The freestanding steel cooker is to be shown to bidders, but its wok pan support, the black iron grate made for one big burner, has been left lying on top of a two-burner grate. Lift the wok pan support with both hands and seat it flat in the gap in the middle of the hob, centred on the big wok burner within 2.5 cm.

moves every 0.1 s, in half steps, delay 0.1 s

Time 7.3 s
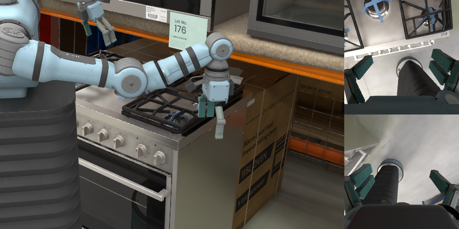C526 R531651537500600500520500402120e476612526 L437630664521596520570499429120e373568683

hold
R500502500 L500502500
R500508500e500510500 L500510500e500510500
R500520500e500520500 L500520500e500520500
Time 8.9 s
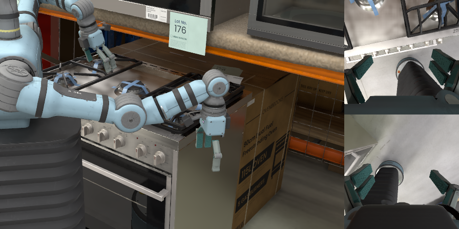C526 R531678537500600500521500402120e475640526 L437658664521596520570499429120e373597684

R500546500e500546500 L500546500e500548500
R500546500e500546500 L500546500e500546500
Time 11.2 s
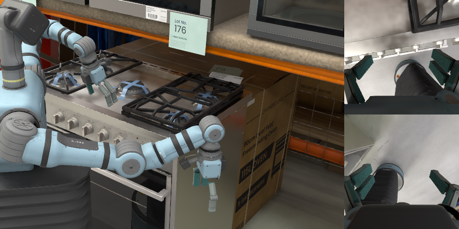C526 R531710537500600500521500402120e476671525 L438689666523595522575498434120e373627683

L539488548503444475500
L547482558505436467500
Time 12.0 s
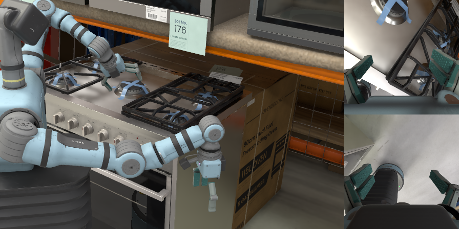C526 R531710537500600500521500402120e475671526 L459681690538578550587451509120e385610675

L584470529489464439500
L577476515487476445500
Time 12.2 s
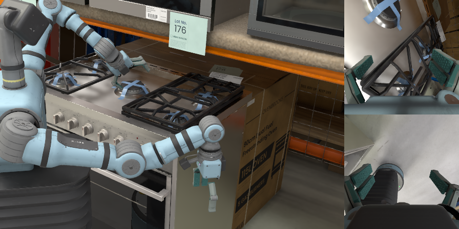C526 R531710537500600500521500402120e475671526 L470677695546568557567431527120e395605670

L572482504486484451500
L562490497484490459500
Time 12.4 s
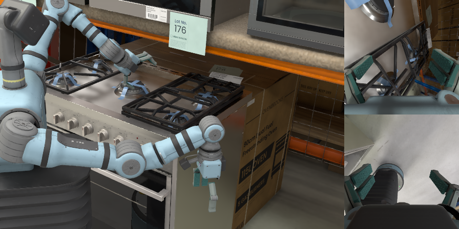C526 R531710537500600500521500402120e475671526 L476676696551563559555424534120e398604669

L553496492484494468500
R500500500 L540498491487498476500
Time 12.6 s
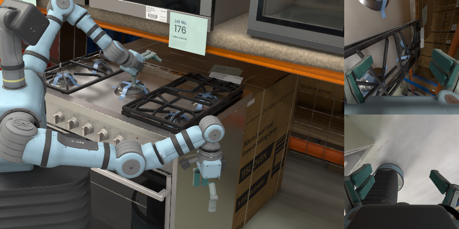C526 R531710537500600500521500402120e475671526 L484674696558557558539418543120e405603666

L527500491490500484500
L513500495
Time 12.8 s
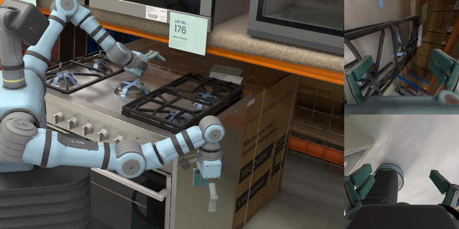C526 R531710537500600500521500402120e475671526 L487674695561556556534418546120e406603665

L504500497
hold
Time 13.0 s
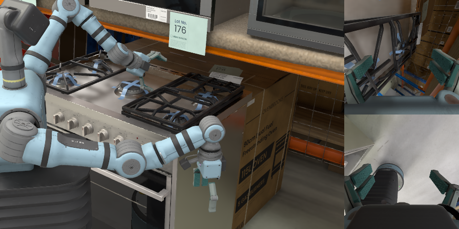C526 R531710537500600500521500402120e476671526 L489674695563555555531418548120e407604665

hold
hold
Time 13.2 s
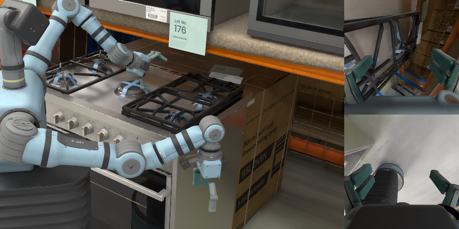C526 R531710537500600500521500402120e476671526 L489674695563555555531418548120e407604665

R498496532514498498460 L505506507497500501460
R495492566530496497460 L510514511492500503460
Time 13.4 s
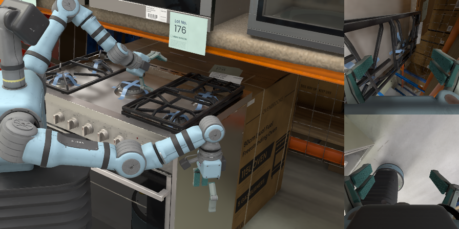C526 R531710537500600500521500402120e476671526 L489674695563555555531418547120e407604665

R492490585538494494460 L512518517491500505460
R490490584538494494460 L510518516491502505460
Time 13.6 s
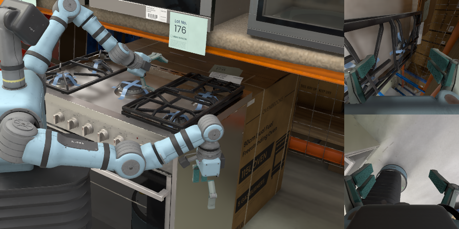C526 R531709546502599513522512403104e475674527 L490676696562558553532420550097e409605665

R491490582538494494460 L511516514492502503460
R491490582538494494460 L511516514492502503460
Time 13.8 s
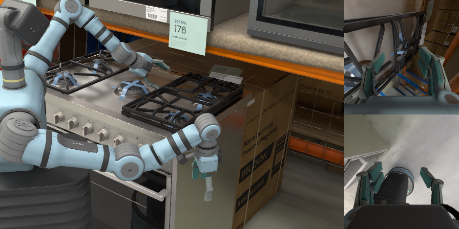C526 R530708552503597523524521405075e474675527 L491678698562560551533421552067e409606666

R491490582540494495500 L511516514491502505470
R489490582540494495500 L511516514491502505500
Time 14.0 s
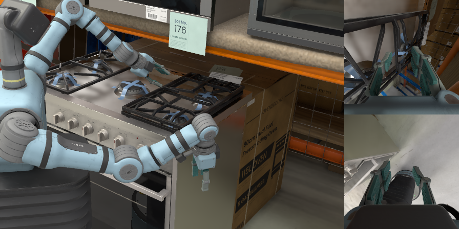C526 R529707563505592538528535411036e472679528 L493680700561563548535424555025e411608667

R489490582541494493500 L511516514492500503500
R488490581541494493500 L511516514492500503500
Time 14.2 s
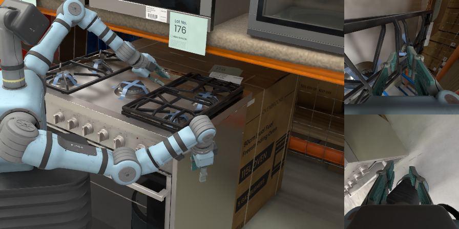C526 R528706569506588547529544415035e472680529 L494681701560565546536426557023e411608667

R488488581540494495500 L511516514491502505500
R487486578540496495500 L513516515491502505500
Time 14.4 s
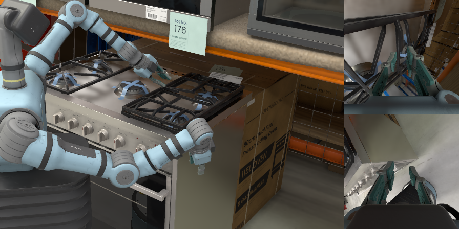C526 R527704580507578562533557425035e469684531 L495684703559568543538429559023e414610667

R485484577540496495500 L512516517491502505500
R483484576540494495500 L510516516494502504500
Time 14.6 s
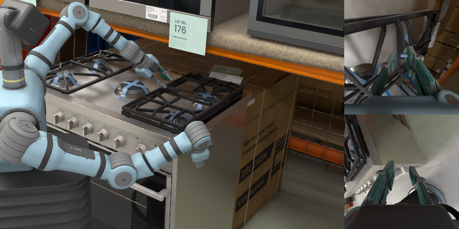C526 R526703586507572569535564431035e468685531 L496685704559570541539431561023e415611667

R482482578541494493500 L511514514494502504500
R479482576541496493500 L513514515492500503500
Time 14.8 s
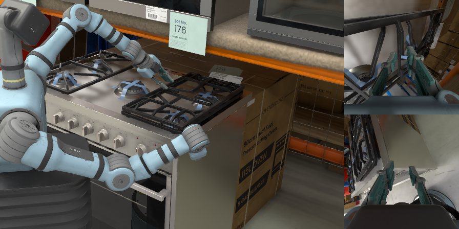C526 R524702594506562578537571441035e467688533 L498687706558572539541433562023e416613668

R480482573540496495500 L513516515491500505500
R478482574540496495500 L513514515492502503500
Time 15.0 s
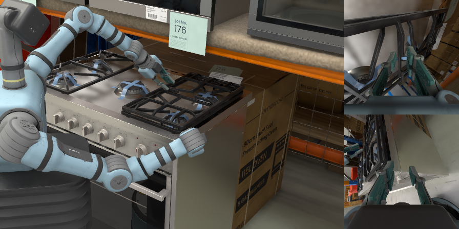C526 R522699604506547588540579454035e463691536 L499689707557574536542436565023e420615668

R477482575539498492500 L509508509
R476484573537500493500
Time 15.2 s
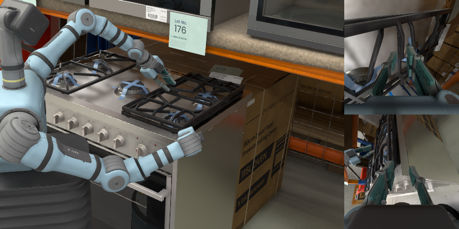C526 R520698611505535594542584466035e461693539 L500691709556576533543439566023e421617668

R482490547524500496500 L500498500500500500500
L498498499
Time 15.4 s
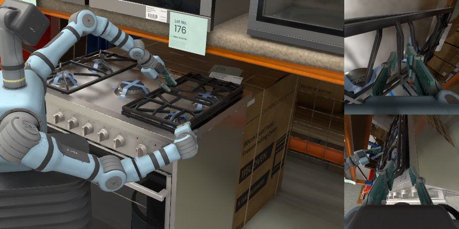C526 R518696617506526596544586474035e459693541 L501691709556576533543439566023e421617668

hold
hold
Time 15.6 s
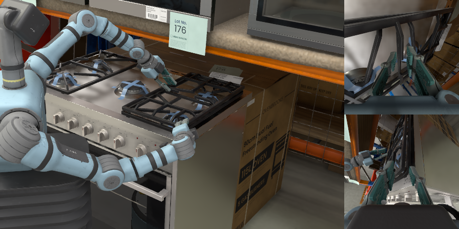C526 R517696619506522597545587478035e458694542 L500691709556576533543439566023e421617668

R500506527 L509512504
R501512554501500498500 L515522510
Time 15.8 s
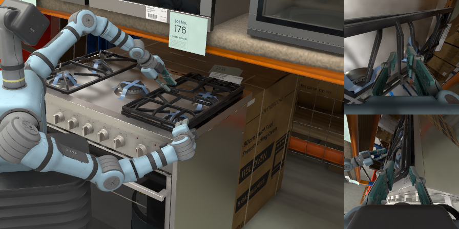C526 R517696619506521597544587478035e458694541 L501691709556576533543439566023e421617668

R502512561 L521526512
R502510547 L519522511
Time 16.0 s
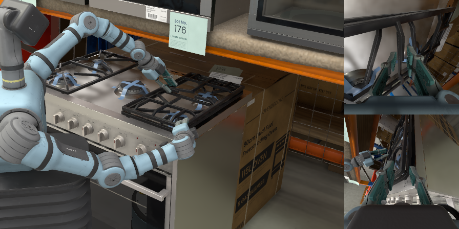C526 R517697624506521598545587479035e459691544 L502693710556576533543439566023e423619667

R502506532 L514516509
R501504521 L509510504
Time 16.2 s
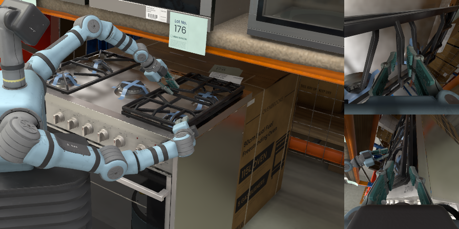C526 R517698631506521598545587479035e461686547 L504696711556576533543439566023e427622667

hold
hold
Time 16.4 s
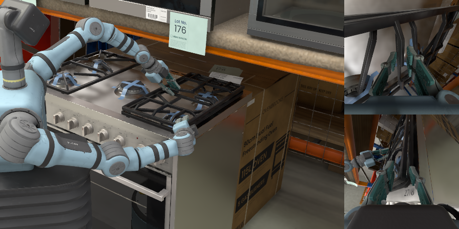C526 R517699633506521598545587479035e461685547 L505697712556576533543439566023e428623666

L500500500
R499500502500500500465 L500500500500500500476
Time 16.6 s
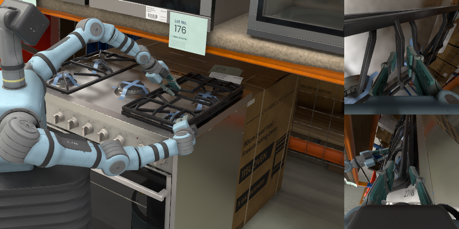C526 R517699633506521598545587479035e461685548 L505697712556576533543439566023e428623666

hold
hold
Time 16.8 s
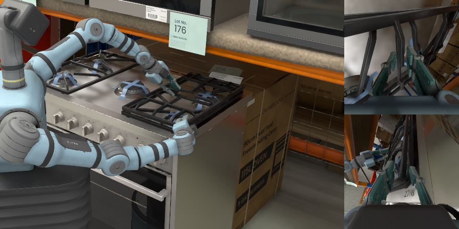C526 R517699633506521598545587479027e461685548 L505697712556576533543439566020e428623666

hold
hold
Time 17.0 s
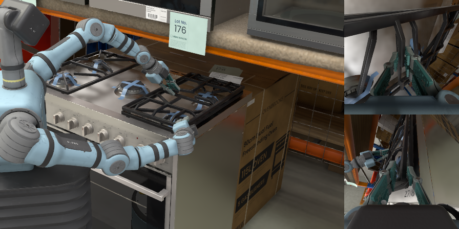C526 R517699633506521598544587479024e461684548 L505697712556576533543439566014e428623666

hold
hold
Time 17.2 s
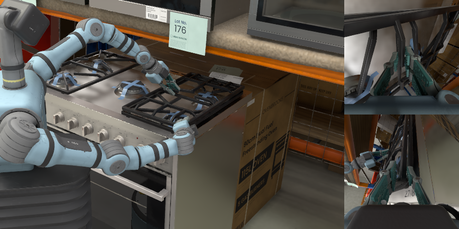C526 R517699633506521598542588478024e461684548 L505697712556576533543439567014e428623666

hold
R498496499
hold
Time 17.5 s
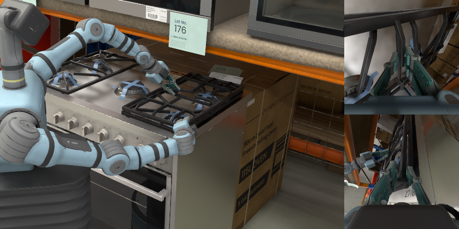C526 R517699633506521597542588478024e461684548 L505697712556576533543439567014e428623666

hold
R498492499 L500490500502500496500
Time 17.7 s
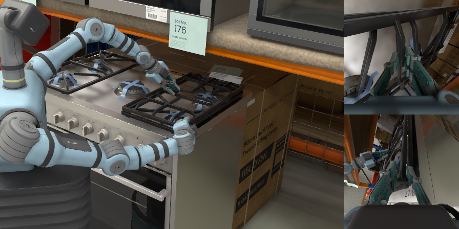C526 R517699633506522597542588478024e461684548 L505697712556576533543439567014e428623667

R498486499 L500482500503500495500
R496478498503498493500 L500470500503500493500
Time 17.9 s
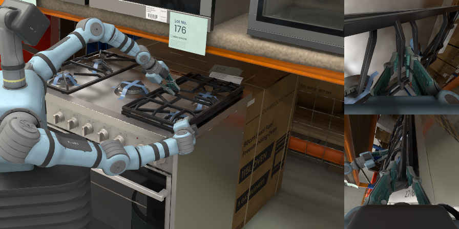C526 R518698633506522597542588477023e461684548 L505697712556576533543439567014e427623667

R495472497505498494500 L498458499
R494470495 L497448496505502494500
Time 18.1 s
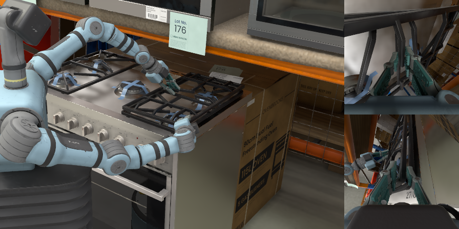C526 R518696633506521597542588478023e461685548 L505695712556575534542439567014e426621667

R495470493505496494500 L497446492506500492500
R495470491505496494500 L492440489
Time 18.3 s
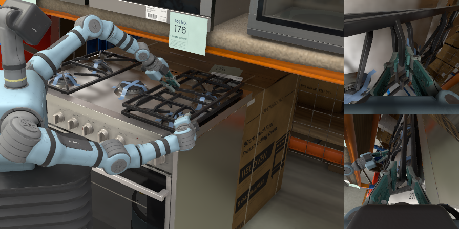C526 R518694633506521598542588479022e461684548 L505692712557574535541437566014e425619667

R497476492504494495500 L492448489504498495500
R496484494 L495462493
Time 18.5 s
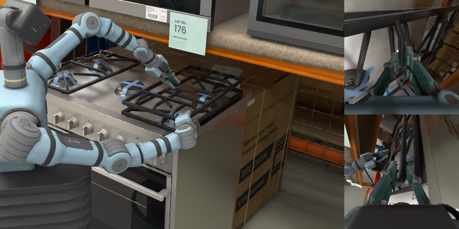C526 R518692633504520598542589480022e462682548 L504688711557574536541436566014e423617666

hold
hold
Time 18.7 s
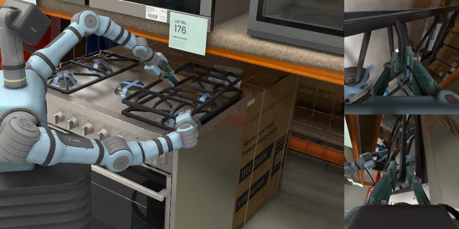C526 R519691633504520598542589481022e463681547 L504687711557574536541437566014e423616666

hold
R487492494504496495500 L483476494503498499500
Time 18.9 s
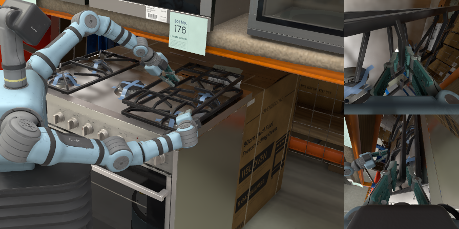C526 R519691633504520598542589480022e463681547 L504687712557574536541436566014e423617666

R478490494505494498500 L467470491504494502500
R470490494506490501500 L446466487505490504500
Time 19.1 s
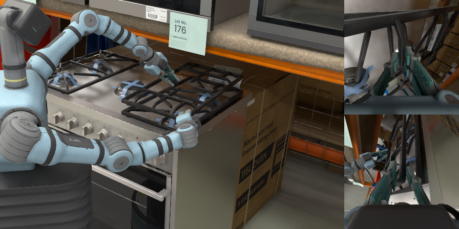C526 R518691633502519598540590482022e463682547 L502686711555574538541437566014e421615666

R462494495505486503500 L431466487505488507500
R458496495507484503500 L425468486505486507500
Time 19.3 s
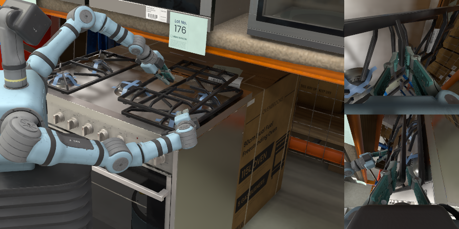C526 R515691633499518598539591484021e462682547 L497684711552575541540436566014e419613666

R457498497507484503500 L425472486504486506500
R460502496507484503500 L426478484503486508500
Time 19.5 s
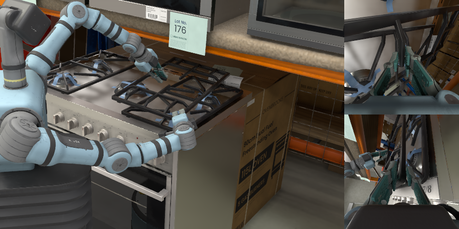C526 R510691633492515598536593489021e462683548 L488682710546576545538437567014e410609668

R461506497505484504500 L430484484503486508500
R469510496505488504500 L444492486503488508500
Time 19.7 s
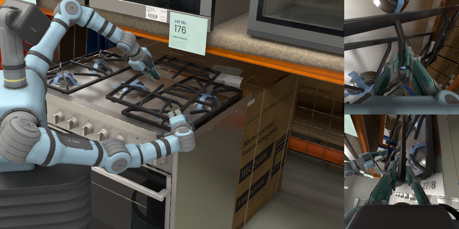C526 R508692634487514598533594491021e462683548 L483681709542577547538437568014e407608669

R475516497504490502500 L459500489504490506500
R483520494503494499500 L472508493502494505500
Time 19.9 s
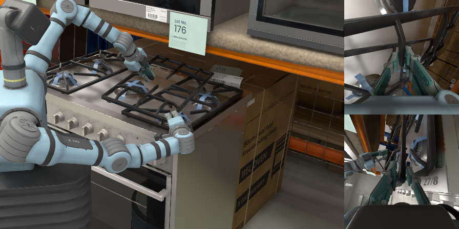C526 R504695634482513598530595493021e462682548 L477683708537579549537439570014e403608670

R490516493 L484510497503496504500
R494508495 L490502497
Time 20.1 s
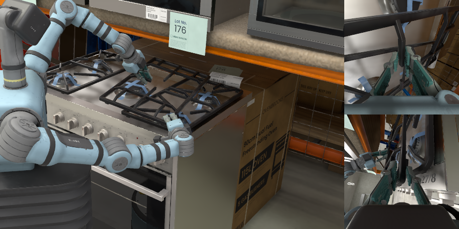C526 R504697634481513597529595493021e462682548 L476685708535580549538440570014e403609671

R496500494
hold
